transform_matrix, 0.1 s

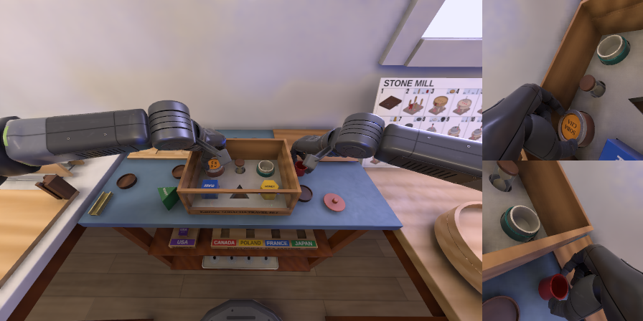R 562 -200 39, 9 -15 -99, 87 49 0, 23, tips 15 20 125, 15 73 125, 6 44 74, -10 40 66, -21 39 59. L 547 85 75, 11 15 -98, -86 51 -2, 28, tips 15 -18 124, 16 -76 125, 7 -45 63, -10 -42 56, -22 -42 51. Base. Head 0 32. Camera 203 -1 430, 70 0 -72, 0 -100 0
right matrix: -0.483 0.871 0.087 0.562 0.859 0.491 -0.146 -0.200 -0.169 0.004 -0.986 0.039; gripper: 0.023; thumb: 0.015 0.020 0.125; index: 0.015 0.073 0.125; middle: 0.006 0.044 0.074; ring: -0.010 0.040 0.066; little: -0.021 0.039 0.059
left matrix: -0.503 -0.857 0.112 0.547 -0.844 0.515 0.153 0.085 -0.189 -0.018 -0.982 0.075; gripper: 0.028; thumb: 0.015 -0.018 0.124; index: 0.016 -0.076 0.125; middle: 0.007 -0.045 0.063; ring: -0.010 -0.042 0.056; little: -0.022 -0.042 0.051
base: 0.000 0.000 0.000
head: -0.002 0.561

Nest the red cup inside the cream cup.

right matrix: -0.482 0.872 0.088 0.562 0.860 0.490 -0.145 -0.201 -0.170 0.006 -0.985 0.038; gripper: 0.006; thumb: 0.016 0.033 0.122; index: 0.017 0.061 0.123; middle: 0.006 0.044 0.072; ring: -0.010 0.041 0.063; little: -0.020 0.039 0.056
left gripper: 0.031; thumb: 0.015 -0.016 0.124; index: 0.016 -0.077 0.125; middle: 0.007 -0.044 0.067; ring: -0.010 -0.041 0.058; little: -0.021 -0.040 0.053
head: -0.003 0.559
